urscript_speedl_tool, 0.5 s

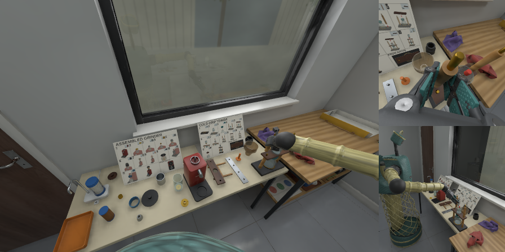R 524 581 587, 29 71 65, 91 0 -41, 21. Base. Camera 837, 0 60 80, 100 0 0

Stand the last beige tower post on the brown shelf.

speedl(in_tool([-0.009, 0.006, -0.007, 0.00, 0.00, 0.00]), a=5)
rq_move(230)
set_base([0.000, 0.000, 0.000])
